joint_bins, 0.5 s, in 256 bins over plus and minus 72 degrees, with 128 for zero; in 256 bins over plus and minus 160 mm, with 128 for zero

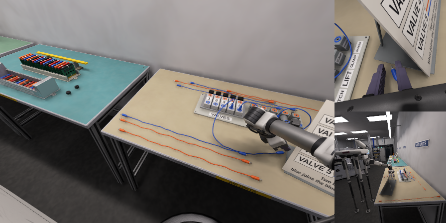R joints 61 102 -111 103 -127 92 122, 769 -278 59, 21 -74 -64, -96 -27 0, 21. Torso joints 655. Base. Camera 246 33 592, 67 29 -69, 39 -92 0

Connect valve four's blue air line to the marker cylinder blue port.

133 124 121 136 114 114 124 50 128 128 128 128
